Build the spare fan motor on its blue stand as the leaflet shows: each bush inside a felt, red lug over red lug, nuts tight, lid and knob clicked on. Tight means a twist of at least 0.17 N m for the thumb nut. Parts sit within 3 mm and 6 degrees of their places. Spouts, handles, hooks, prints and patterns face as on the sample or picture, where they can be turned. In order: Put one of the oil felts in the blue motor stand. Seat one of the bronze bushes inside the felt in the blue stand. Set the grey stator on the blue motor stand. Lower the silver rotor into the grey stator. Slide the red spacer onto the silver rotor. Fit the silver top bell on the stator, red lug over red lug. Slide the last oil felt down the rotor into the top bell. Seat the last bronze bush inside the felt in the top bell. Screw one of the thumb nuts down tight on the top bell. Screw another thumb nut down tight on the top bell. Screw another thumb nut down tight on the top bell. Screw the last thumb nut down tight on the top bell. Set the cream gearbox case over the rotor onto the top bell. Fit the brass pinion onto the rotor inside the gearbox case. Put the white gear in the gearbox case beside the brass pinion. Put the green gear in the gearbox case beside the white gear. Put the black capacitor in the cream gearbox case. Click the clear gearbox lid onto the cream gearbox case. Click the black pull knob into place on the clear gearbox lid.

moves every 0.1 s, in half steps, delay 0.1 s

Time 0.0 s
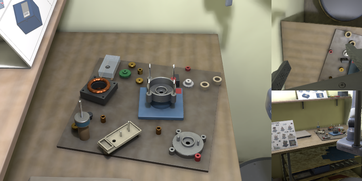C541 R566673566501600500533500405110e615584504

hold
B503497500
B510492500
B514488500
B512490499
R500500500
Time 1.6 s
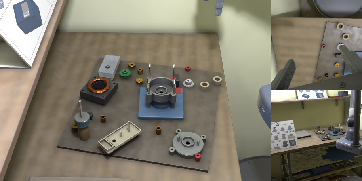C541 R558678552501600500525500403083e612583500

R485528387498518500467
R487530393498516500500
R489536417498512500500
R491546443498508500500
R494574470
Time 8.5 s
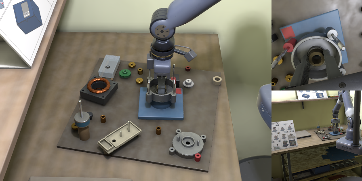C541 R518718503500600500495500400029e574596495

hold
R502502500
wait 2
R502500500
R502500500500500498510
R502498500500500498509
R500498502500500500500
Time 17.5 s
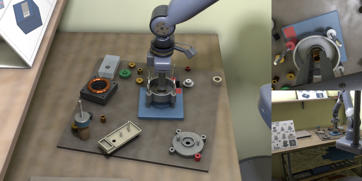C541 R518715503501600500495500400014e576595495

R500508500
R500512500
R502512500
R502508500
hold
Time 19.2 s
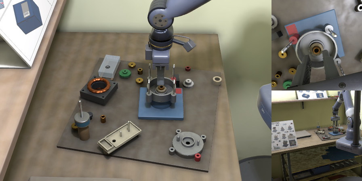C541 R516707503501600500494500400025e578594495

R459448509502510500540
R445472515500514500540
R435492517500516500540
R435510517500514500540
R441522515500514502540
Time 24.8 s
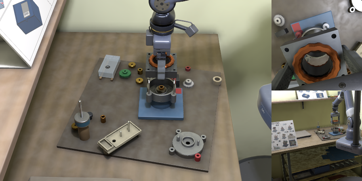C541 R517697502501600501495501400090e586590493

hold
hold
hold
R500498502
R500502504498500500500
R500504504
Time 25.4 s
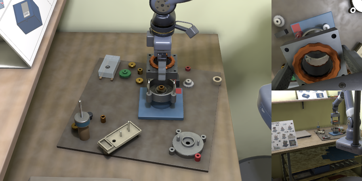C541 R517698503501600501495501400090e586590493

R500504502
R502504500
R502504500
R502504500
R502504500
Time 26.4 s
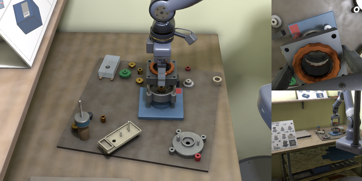C541 R517704503501600500495500400090e583591494

R502504500
R502504500
R502504502
R502504502
R500504500
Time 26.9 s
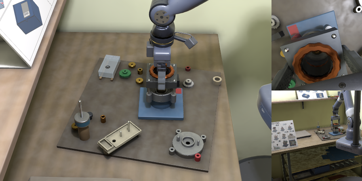C541 R517707503501600500495500400090e581592494

R500504500
R502504500
R502504502
R502504500
R500504500
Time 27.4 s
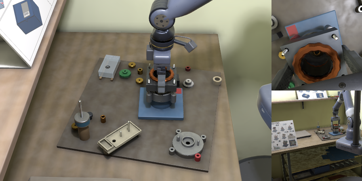C541 R517710503501600500495500400090e579593495

R502504500
R502504500
R502504502
R502504502
R502502500
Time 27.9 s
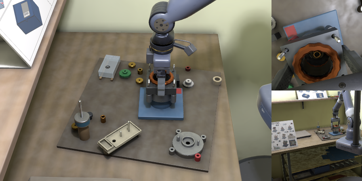C541 R517713503501600500495500400090e577594495

hold
hold
R502494500
R502500500500500500510
R502500500500500500508
hold
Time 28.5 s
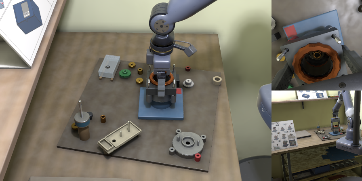C541 R517714503501600501495501400090e576595495

hold
hold
hold
R500482500
R500462500
R496442496
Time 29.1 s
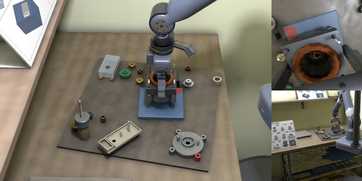C541 R517712503501600500495501400098e577594495

R485432491500498502500
R462444477498498504500
R435462461498500506460
R411480445500500506460
R399488438501498508460
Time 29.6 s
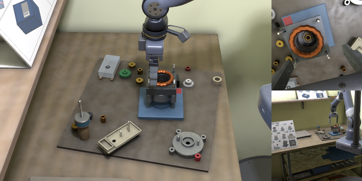C541 R509698498498600500496500400096e580592492

R392494435501498510460
R390494435499498512460
R390494435499498512462
R394492436499498510500
R405494444501498510500
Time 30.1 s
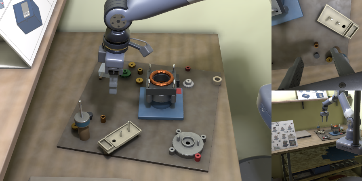C541 R479696480490599501497500400050e563604485

R420494452501498508500
R445496468498500506500
R466498481498500504500
R485496491
R496498498500500502500
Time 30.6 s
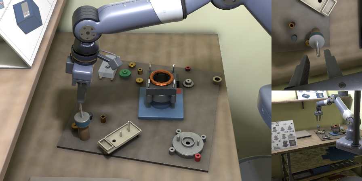C541 R460696469484599500498500400030e552617479

hold
hold
R502508502
R502522502
R500536502
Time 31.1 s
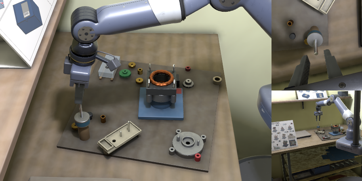C541 R460696468484599501498500400030e551618479

R500546502
R502550502
R502546502
R502534500
R502524500
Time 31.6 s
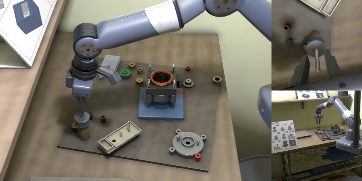C541 R460708469484599501498500400030e549621479

R502510500
hold
hold
R500498502500500500469
hold
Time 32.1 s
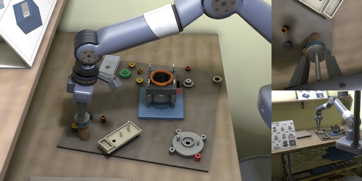C541 R460712468484599501498500400030e548622479

hold
hold
hold
hold
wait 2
R502480500
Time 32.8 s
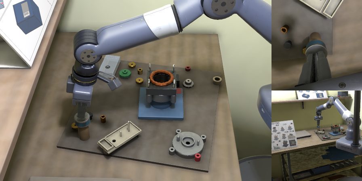C541 R460712469484599501498500400008e548623479

R502460500
R502432500
R508420503
R523424514
R544440528
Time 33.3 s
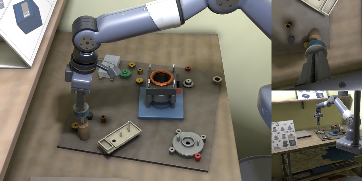C541 R460700469484599501498500400007e551618479

R570450542
R591448553
R601446558
R601448560500502500500
R595452556
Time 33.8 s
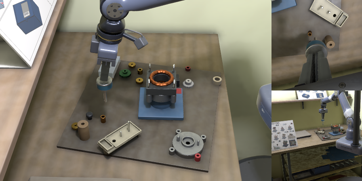C541 R479685480483599500498500400008e569599485

R588456551
R578468546
R570484542
R574508544500502498500
R580530550
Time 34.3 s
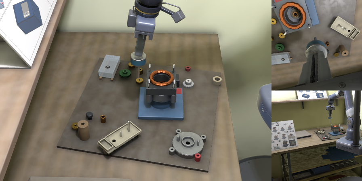C541 R504676495483599500497500400008e594586491

R568548543
R549556530
R525550514
R508534503
R502516500
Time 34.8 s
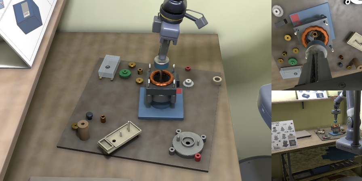C541 R517688503484599500496500400008e598585492

hold
hold
R500498500
R500502500
R500506500502502500500
R502508500
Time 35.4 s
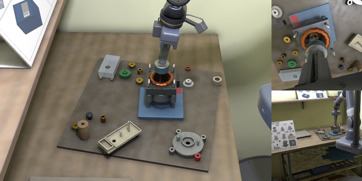C541 R517691503484599500496500400008e596586492

R502510500
R500510500
R500508500
R502508500
R502508502
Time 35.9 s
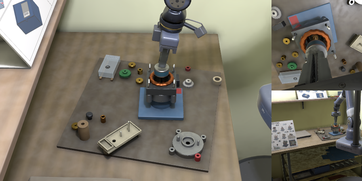C541 R517694503484599501496501400008e595586493

R502508502
R500508500
R500508500
R500508500
R502508502
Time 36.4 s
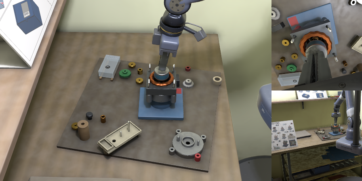C541 R517697503484599501496501400008e593587493

R500508500
R500508500
R500508500
R500508502
R500508502
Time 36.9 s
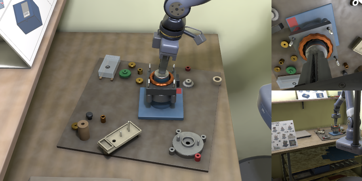C541 R517700503484599501496501400008e591588493

R500510500
R500510500
R502508500
R502508502
R502508502
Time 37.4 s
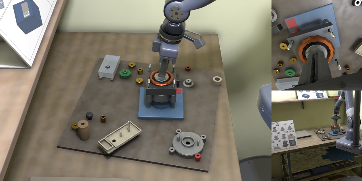C541 R517704503484599501496501400008e589589493

R500508500
R500508500
R500508500
R502504500
hold
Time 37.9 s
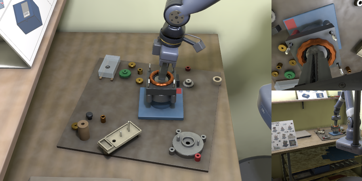C541 R517706503484599501496501400008e587589494

hold
R500498500
hold
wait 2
R502500500500500500510
R502500500500500500508
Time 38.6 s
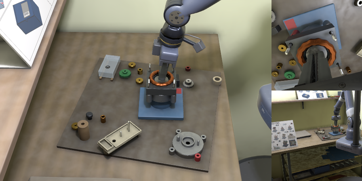C541 R517706503484599501496501400008e587589494

hold
hold
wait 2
R500484502
R500466502
R502444500
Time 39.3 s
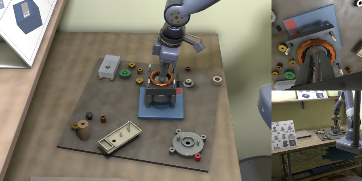C541 R517705503484599501496501400016e588589493

R502432502
R507440509500500498500
R514462523
R528486550500500494500
R542506575499502492518
